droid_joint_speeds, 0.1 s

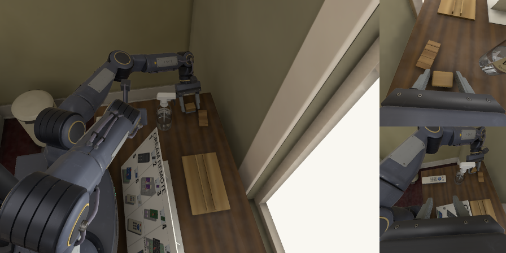R joints -59 29 1 108 9 29 147, 262 211 338, 5 57 -82, 100 -8 0, 51. L joints 56 81 58 36 139 -85 -114, 537 451 25, 5 -61 -79, -100 -9 0, 63. Torso joints 574. Base. Camera 284 -318 1069, 18 53 -83, 97 -22 7

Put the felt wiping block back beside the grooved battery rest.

[0.00, 0.00, 0.00, 0.00, 0.00, 0.00, 0.00, 0.54, 0.04, -0.11, 0.03, 0.15, 0.02, 0.00, 0.08, 0.43, 0.000, 0.000, 0.000, 0.00]
